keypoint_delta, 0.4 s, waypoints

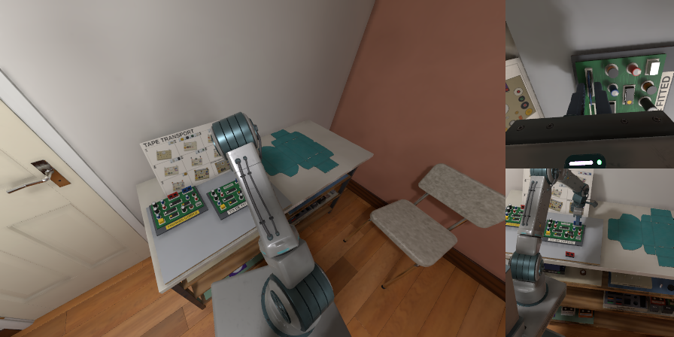R -71 662 626, -1 100 0, 54 1 -84, 14. Base. Camera 726, 0 69 72, 100 0 0

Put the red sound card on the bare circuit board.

R501482498497500504502500496 B500500500
